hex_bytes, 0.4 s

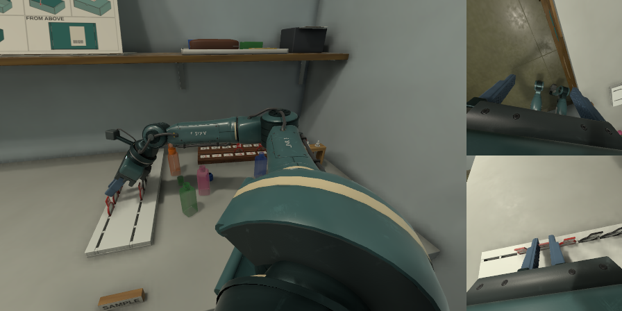R -335 349 438, -69 70 -15, -22 -1 97, 19. L -518 160 -53, 0 100 0, 39 0 92, 110. Base. Head -67 29. Camera 407, 0 49 87, 100 0 0

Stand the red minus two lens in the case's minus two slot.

8C380172F800800800DA0800800800800800800000800800800800800
